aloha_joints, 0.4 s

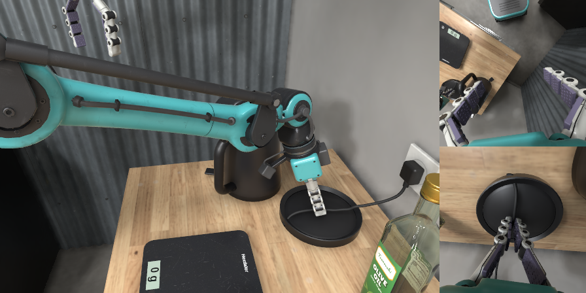R joints 22 75 112 -12 73 36, 774 -529 45, 19 -28 -94, 83 56 0, 5. L joints -22 33 91 0 90 22, 610 -57 357, 0 0 -100, 0 100 0, 116. Torso joints 285. Camera 250 -677 531, 65 53 -54, 61 -79 -3
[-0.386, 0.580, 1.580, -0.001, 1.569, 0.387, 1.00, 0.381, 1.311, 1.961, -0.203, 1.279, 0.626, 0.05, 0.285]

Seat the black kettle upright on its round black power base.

[-0.386, 0.580, 1.580, -0.001, 1.569, 0.386, 1.00, 0.379, 1.314, 1.962, -0.169, 1.251, 0.503, 0.00, 0.285]
